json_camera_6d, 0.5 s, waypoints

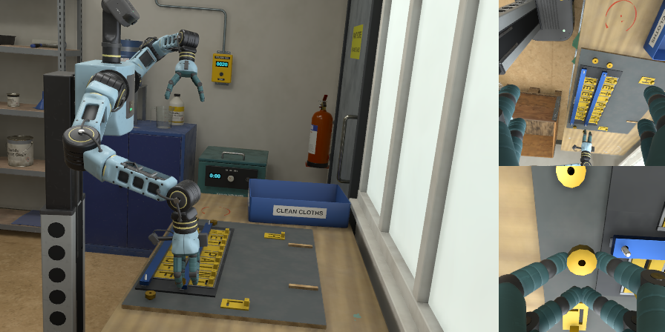R -154 287 1279, 2 97 23, 0 -23 97, 19, tips 19 -17 130, 19 17 130, -19 4 127, -19 -6 127. L -243 -264 1918, -4 99 -11, 99 5 11, 112, tips 19 66 131, 19 -66 131, -19 -66 131, -19 66 131. Base. Camera 652, 7 -97 -23
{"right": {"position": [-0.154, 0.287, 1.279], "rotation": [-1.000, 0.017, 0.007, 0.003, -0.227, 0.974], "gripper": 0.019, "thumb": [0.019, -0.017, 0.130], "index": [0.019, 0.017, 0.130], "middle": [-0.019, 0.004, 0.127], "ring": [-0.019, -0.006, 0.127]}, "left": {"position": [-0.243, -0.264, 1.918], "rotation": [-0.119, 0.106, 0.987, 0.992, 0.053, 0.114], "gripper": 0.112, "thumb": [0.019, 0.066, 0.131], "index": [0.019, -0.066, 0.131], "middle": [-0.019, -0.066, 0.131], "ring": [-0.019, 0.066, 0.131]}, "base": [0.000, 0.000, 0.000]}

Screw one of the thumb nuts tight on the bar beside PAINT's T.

{"right": {"position": [-0.138, 0.266, 1.325], "rotation": [-0.998, 0.034, -0.059, -0.066, -0.240, 0.968], "gripper": 0.004, "thumb": [0.019, -0.004, 0.125], "index": [0.019, -0.007, 0.119], "middle": [-0.019, -0.009, 0.120], "ring": [-0.019, 0.007, 0.120]}, "left": {"position": [-0.242, -0.264, 1.919], "rotation": [-0.119, 0.107, 0.987, 0.992, 0.053, 0.114], "gripper": 0.112, "thumb": [0.019, 0.066, 0.131], "index": [0.019, -0.066, 0.131], "middle": [-0.019, -0.066, 0.131], "ring": [-0.019, 0.066, 0.131]}, "base": [0.000, 0.000, 0.000]}
